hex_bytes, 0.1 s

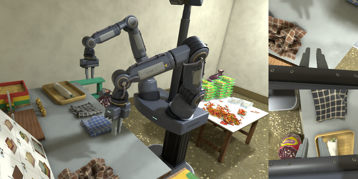R -260 428 1170, 1 100 0, -80 0 -60, 25. L -42 471 660, -5 100 -7, 57 9 82, 16. Base. Camera 1390, 3 39 92, 100 -7 0

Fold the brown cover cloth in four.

800800800800800800C4A72B7AA8207F58168DFDA4800800800
